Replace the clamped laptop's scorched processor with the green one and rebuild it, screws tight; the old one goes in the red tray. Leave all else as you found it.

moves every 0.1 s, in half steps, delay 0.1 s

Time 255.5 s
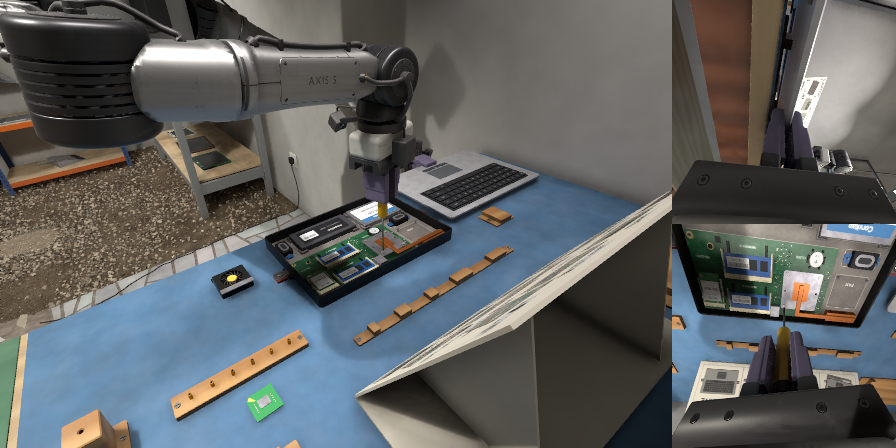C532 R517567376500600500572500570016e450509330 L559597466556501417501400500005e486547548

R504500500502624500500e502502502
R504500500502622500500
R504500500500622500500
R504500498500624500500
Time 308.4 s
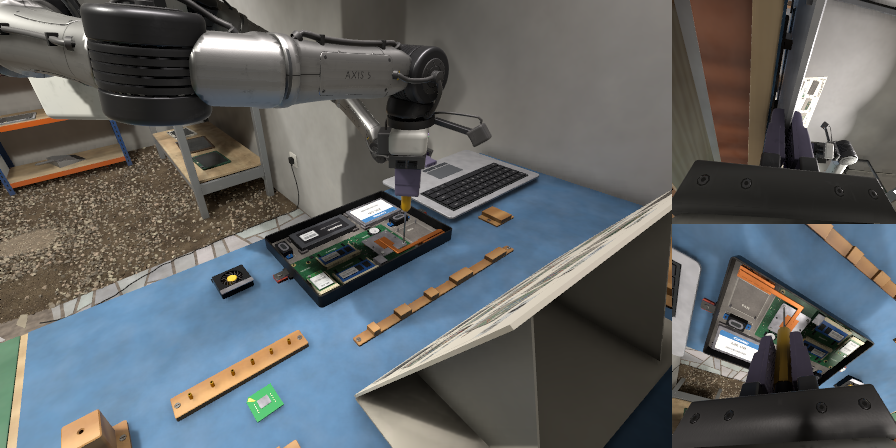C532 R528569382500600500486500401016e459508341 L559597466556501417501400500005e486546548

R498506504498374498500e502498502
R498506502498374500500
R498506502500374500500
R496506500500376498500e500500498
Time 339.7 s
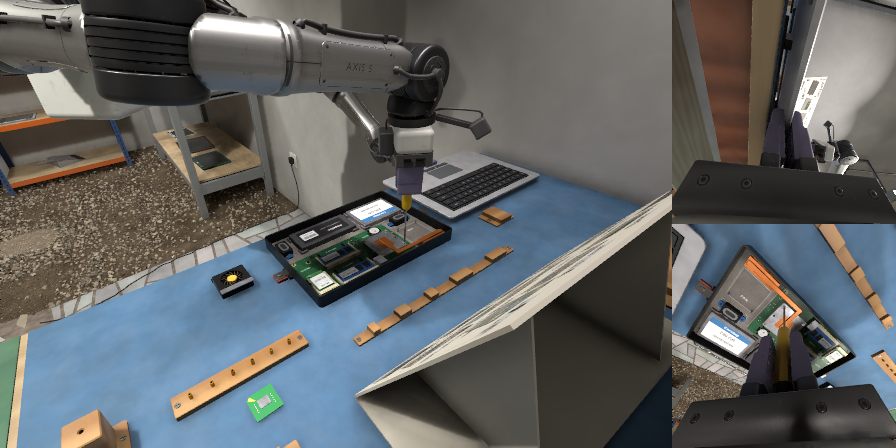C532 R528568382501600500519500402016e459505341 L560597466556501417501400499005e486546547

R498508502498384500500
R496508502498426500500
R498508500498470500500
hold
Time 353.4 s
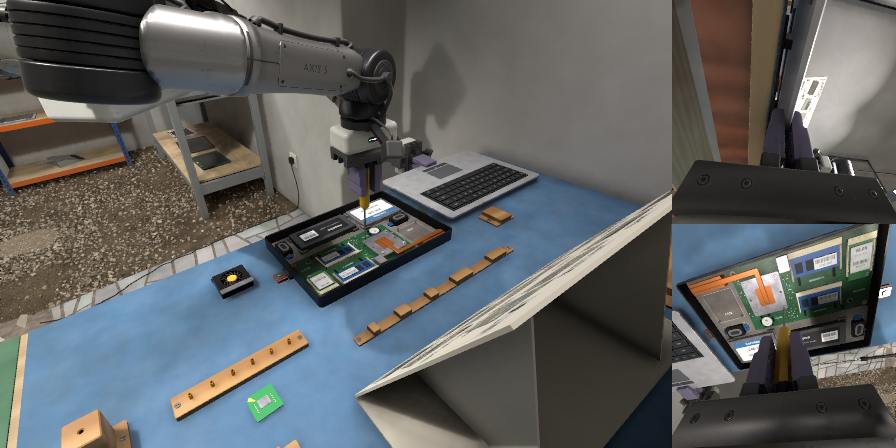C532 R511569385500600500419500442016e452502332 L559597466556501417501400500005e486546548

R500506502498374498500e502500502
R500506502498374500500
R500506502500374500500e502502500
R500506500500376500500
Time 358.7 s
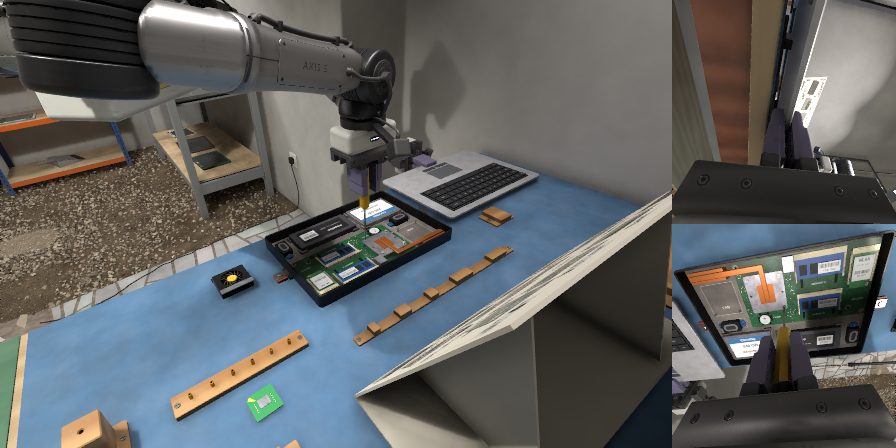C532 R511568385500600500426500433016e452501332 L559597466556500417500400500005e486546548

R500506502500374498500
R500506500500376500500e502502502
R500506502500376500500
R500506502498374500500e502502504
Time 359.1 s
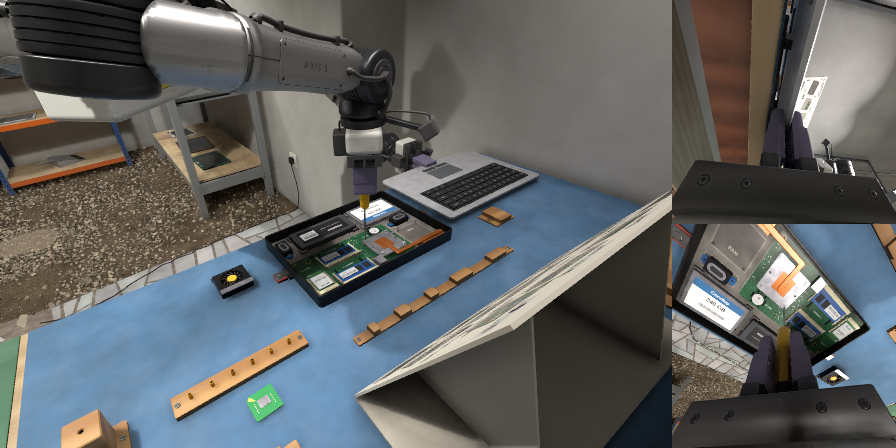C532 R511568385500600500506500400016e452501332 L559597466556501417501400500005e486546548

R498506502498374498500
R498506500500374498500e500500500
R498506500500376500500
R498506500500376500500
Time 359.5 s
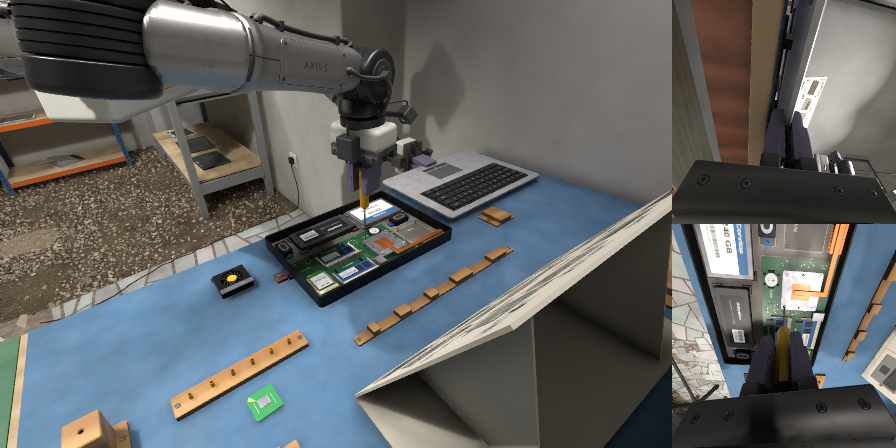C532 R511568386500600500582500443016e453501332 L559597466556501417501400500005e486547548

R498506500498374498500e500502500
R498506498500374498500
R498506498500374498500
R500506498500376500500e498502500
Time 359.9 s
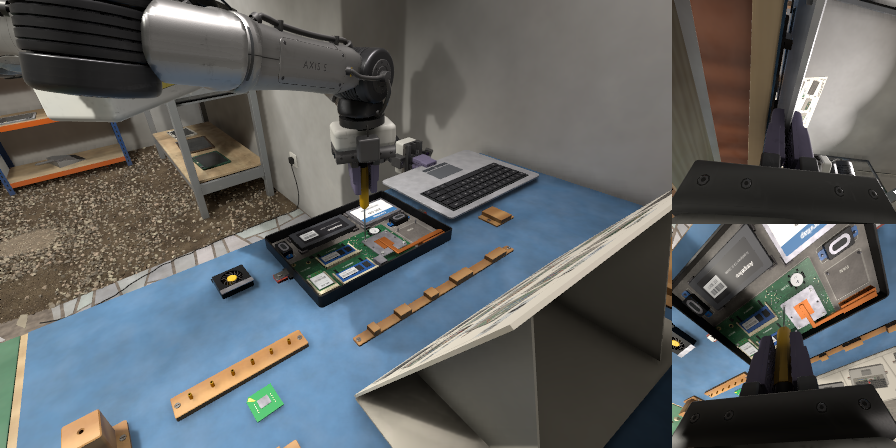C532 R510568386500600500592500538016e452501332 L559597466556501417501400500005e486546548

R500506498498376498500
R500506498498374498500e500500500
R500506498500374498500
R500506498500384498500e498502498
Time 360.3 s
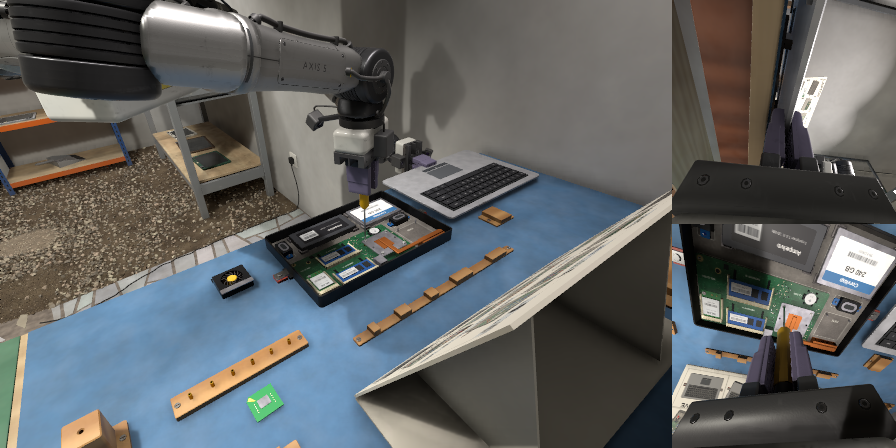C532 R510568385500600500528500596016e452501332 L559597466556501417501400500005e486546548

R500506498500424498500
hold
hold
hold
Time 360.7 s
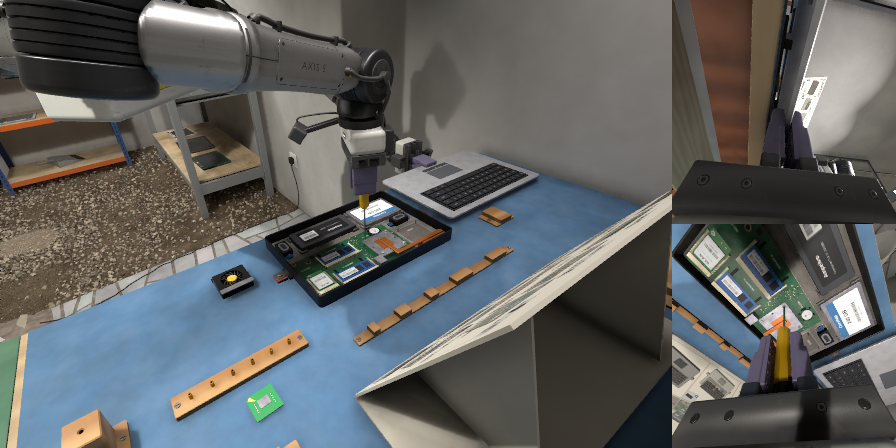C532 R510568385500600500484500599016e452501332 L559597466556501417501400500005e486546548

R500500500
R500494500500506498500
R500492500500548500500
R500496502500594500500e502496502
R500500504500618500500 Le496504502
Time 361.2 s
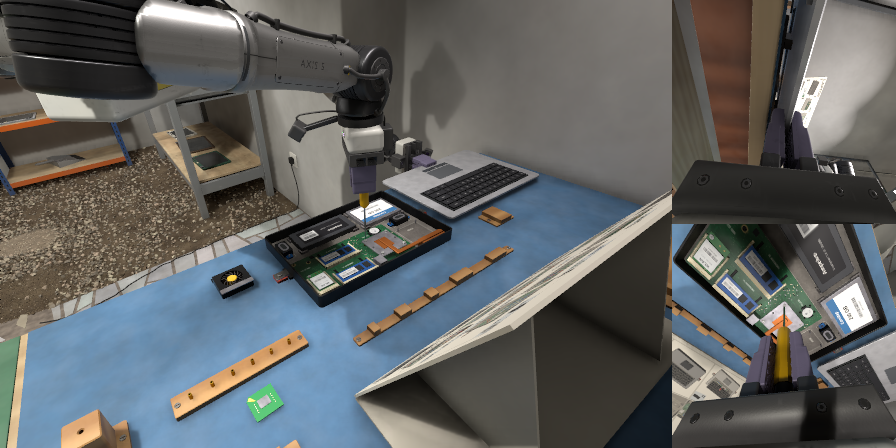C532 R510567385500600500498500600016e452501331 L559597466556501417501400500005e486546548

R500500504500622500500e502496502
R500500502500622500500
R502498500500622500500e502494504
R504502500500624500500
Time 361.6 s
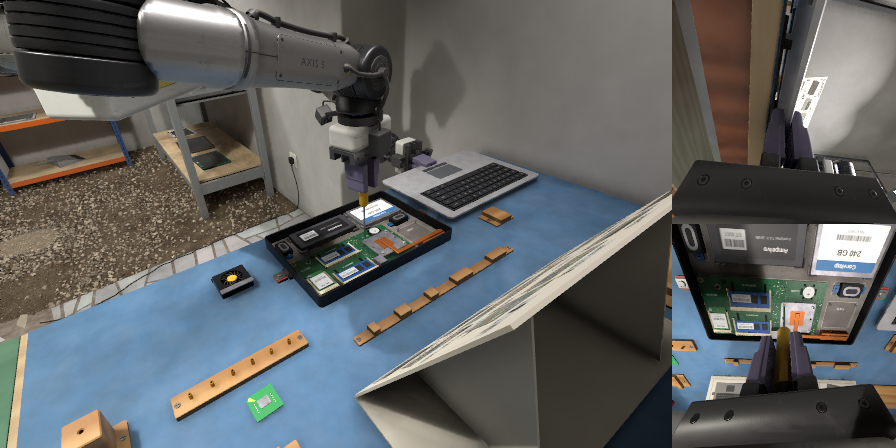C532 R510567386500600500582500557016e452500332 L559597466556501417501400499005e486547548

R504498502502624500500
R502498500502622500500e502494502
R502502498500622500500
R504500498500622500500
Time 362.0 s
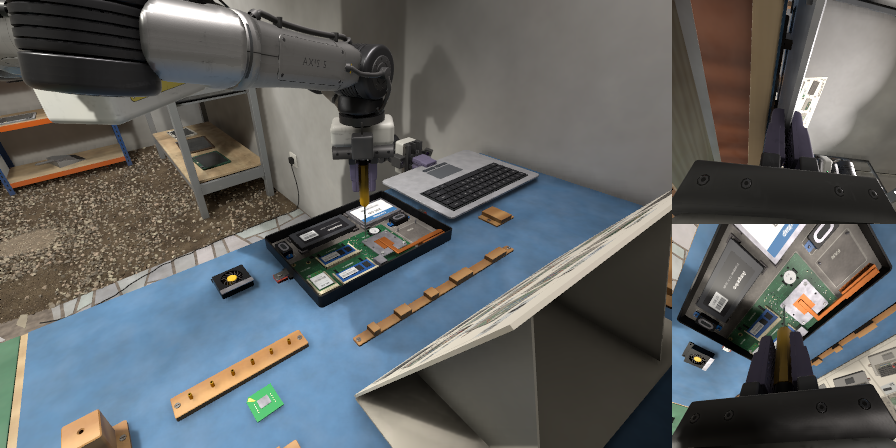C532 R510567386500600500596500472016e453500332 L559597466556501417501400499005e486547548

R502500500500624500500e500502500
R502498498502624500500
R502500498502622500500e500496500
R500502496500622500500
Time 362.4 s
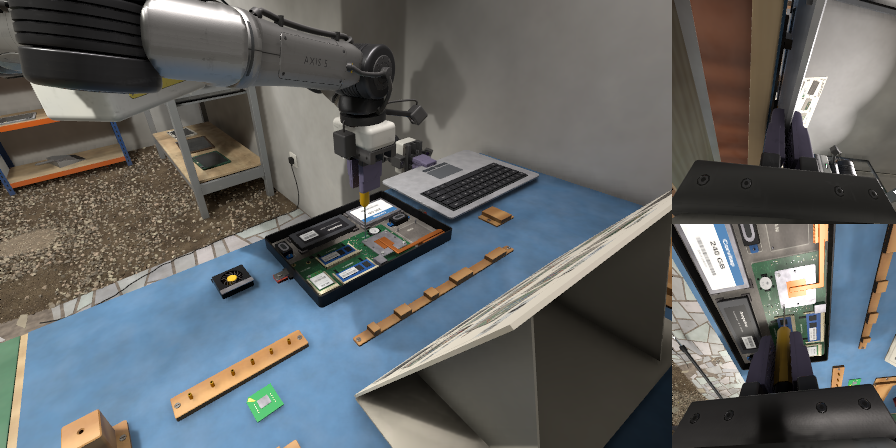C532 R511567386500600500548500412016e453500332 L559597466556501417501400500005e486547548

R500500498500622500500e500496500
R500500498502624500500
R500498498502624500500e498496498
R498500498500624500500
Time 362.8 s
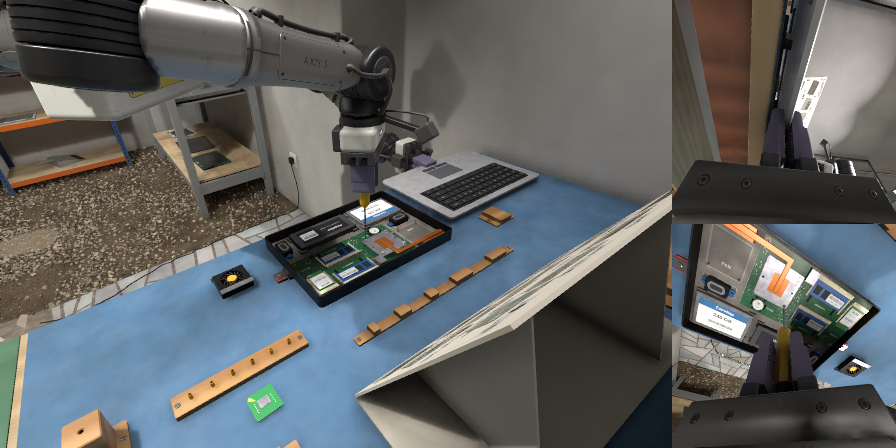C532 R511567385500600500462500408016e452500332 L559597466556501417501400500005e486546548

R498500500500622500500e500496500
R498500500500622500500
R498500498500614500500e500498500
R500506500500574500500
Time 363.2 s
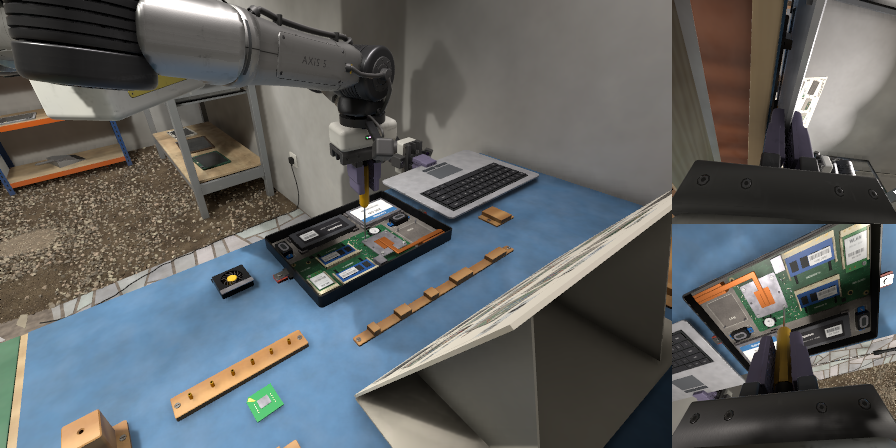C532 R511568385500600500404500472016e452499332 L559597466556501417501400500005e486546548

R500510500500520500500
R500510500500456500500
R502508500500406500500e500502500 Le500500502
R502508502500380500500e502502502
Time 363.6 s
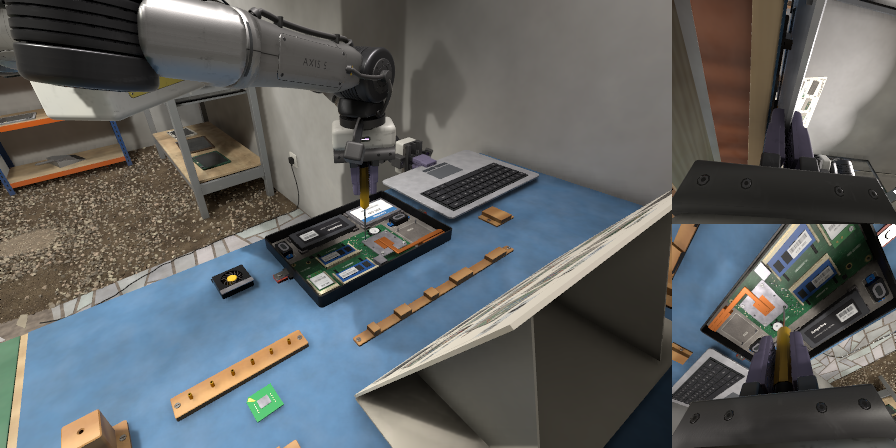C532 R511568385500600499400500491016e452500332 L559597466556501417501400500005e486547548

R500508502500376500500e502502502 Le500498498
R500508502500374500500e500506500
R500508502500374500500e500508500
R498508502500374500500e500506500
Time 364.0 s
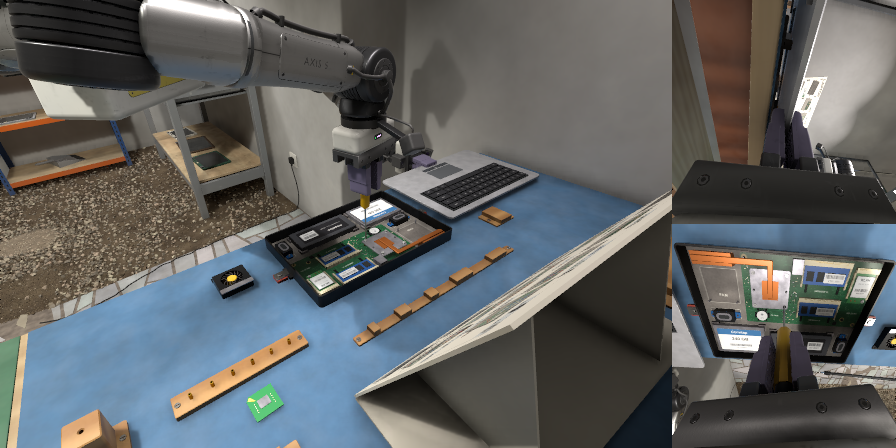C532 R511568385500600500443500418016e453499332 L560597466556500417500400500005e486546548

R498508502500376500500e500504500
R498508502498376500500e502504502
R498508500498374500500e502504502 Le500500502
R498508500498374500500e500504500
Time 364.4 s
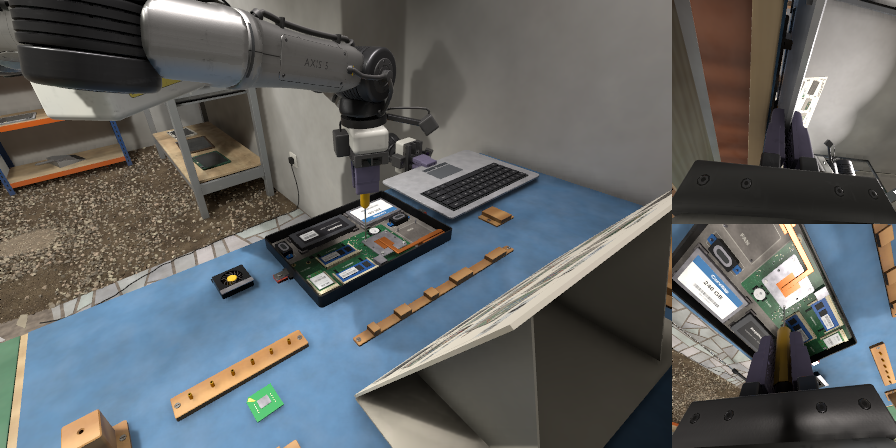C532 R511568386500600500528500404016e453500333 L559597466556501417501400500005e486546548

R498508498498374500500e498504498
R498508498498374498500e500504500
R498508498498376498500e500502500
R498508498498376498500e500502500
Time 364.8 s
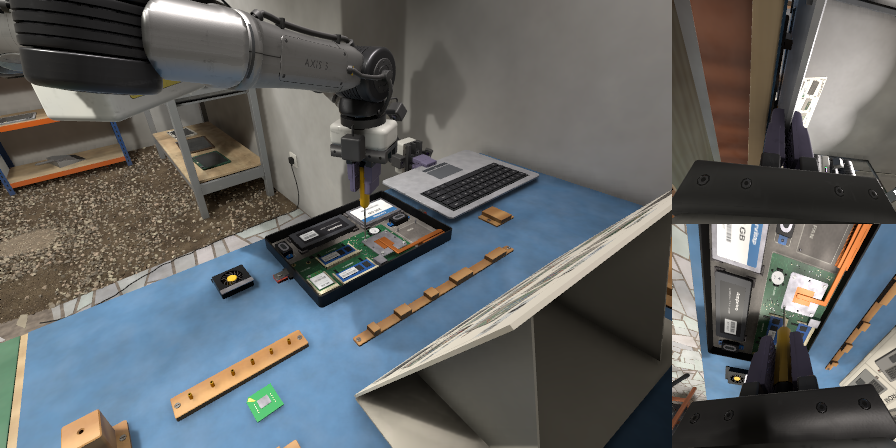C532 R511568386500600501593500462016e453500332 L559597466556500417500400500005e486547548

R498508498498374498500e500500500
R498508498498374498500e500502500
R498508496498376498500e498504498
R500508496498376498500e498508496
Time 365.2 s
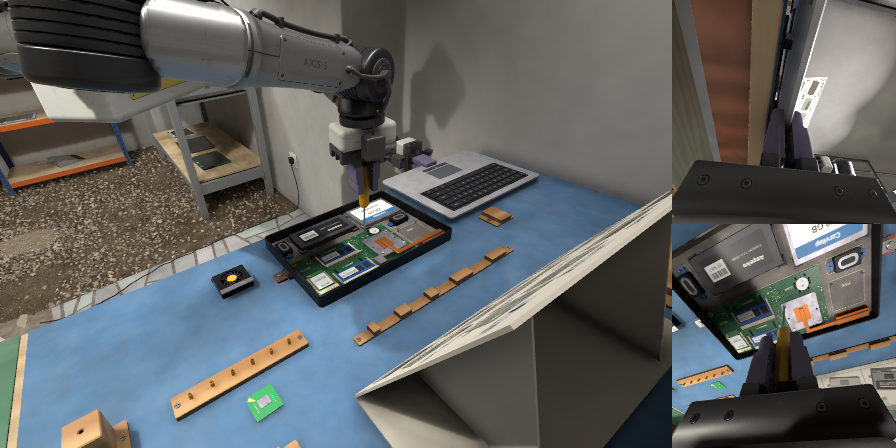C532 R510568386499600500588500548016e453500332 L559597466556501417501400500005e486547548

R500508496500374498500e498506498
R500506498500374498500
R500506498500384498500
R500506498498426498500e498500498
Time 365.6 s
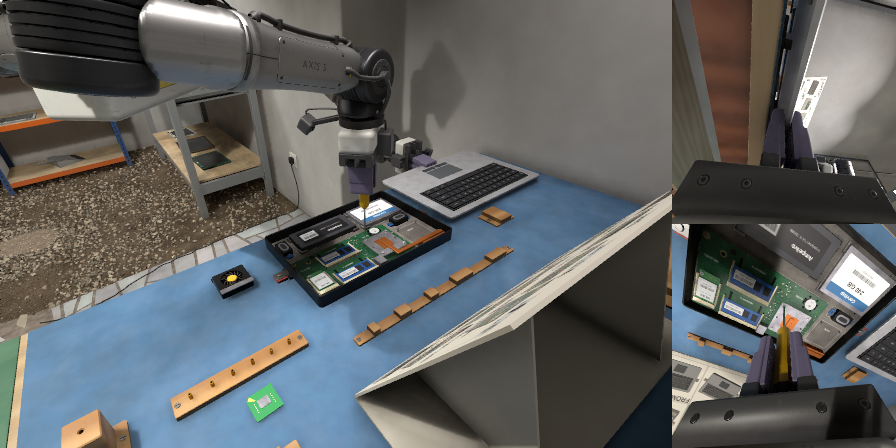C532 R510568385500600500517500599016e452501332 L559597466556500417500400500005e486546548

R500506500500470498500
hold
hold
R500500500
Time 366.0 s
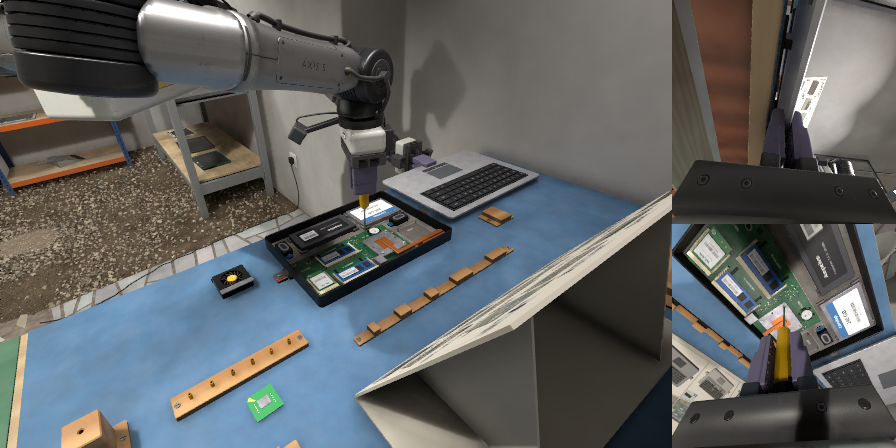C532 R510568385500600500484500599016e452501332 L559597466556501417500400500005e486546548

R500494500500508500500
R500492500500550500500
R500496502500594500500e502492502 Le500500502
R500500502500618500500
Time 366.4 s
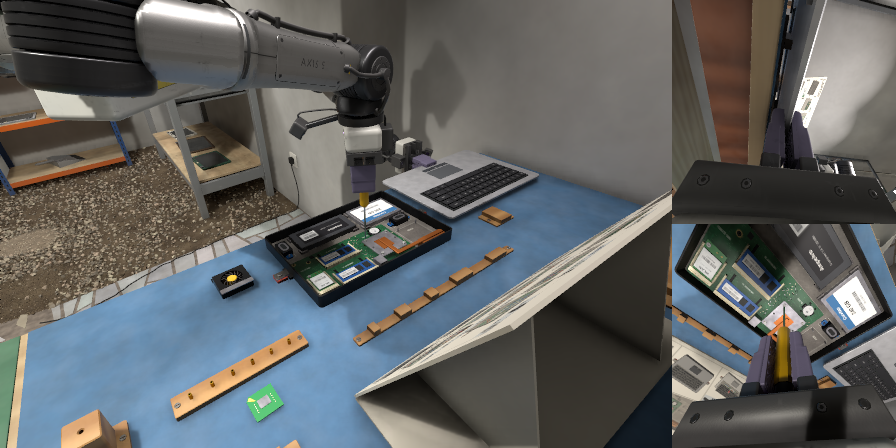C532 R510567385500600500508500600016e452500332 L559597466556501417501400500005e486546548

R500500504500622500500
R502498502500622500500e502500502
R502500502500622500500
R502500502500624500500e502494504 Le500500500
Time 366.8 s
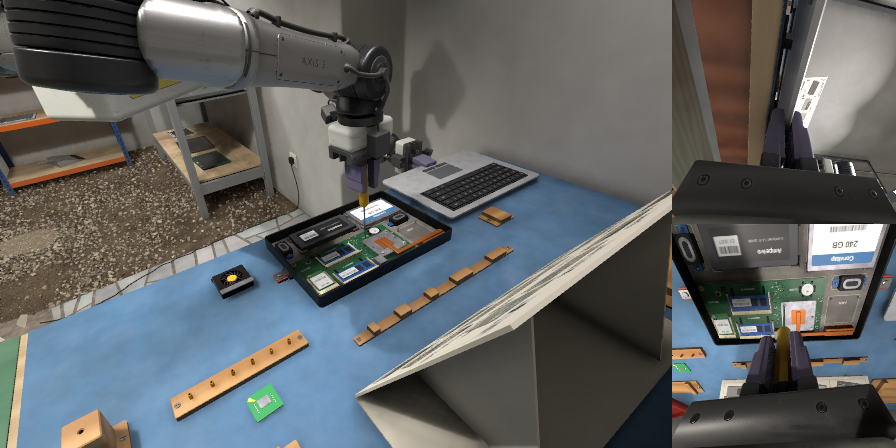C532 R510567386500600500582500557016e452500332 L559597466556501417501400500005e486546548

R502500500500624500500
R504498500500622500500e502498502
R504500500502622500500e502496502 Le496506502
R502500500502622500500
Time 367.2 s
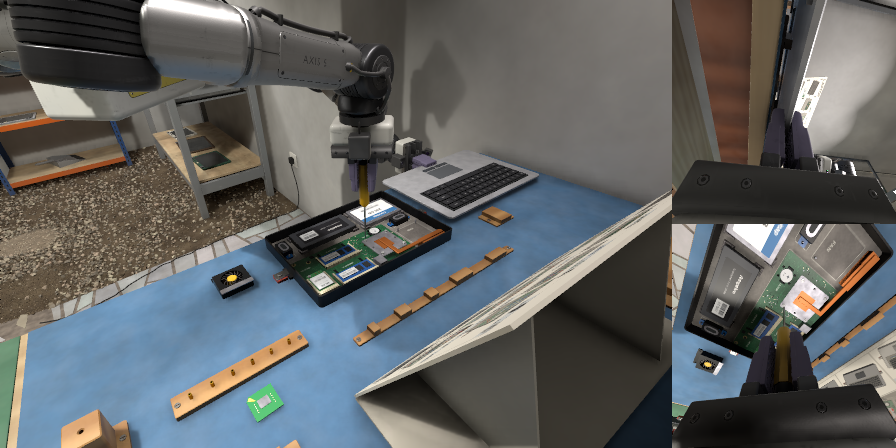C532 R511567386500600499596500472016e453500332 L559597466556501417501400499005e486546548

R502500498500624500500
R502498498500624500500e500498500
R502502498502622500500
R500500498502622500500e500496500
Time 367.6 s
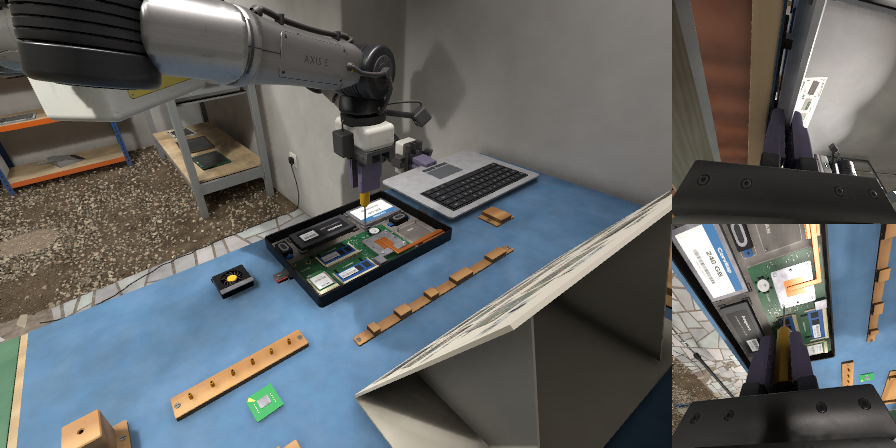C532 R511567385500600500528500404016e453499333 L559597466556501417501400499005e486547548

R500500496500624500500
R500498498500624500500e500494500
R500500498500622500500
R500500498502622500500e500496500
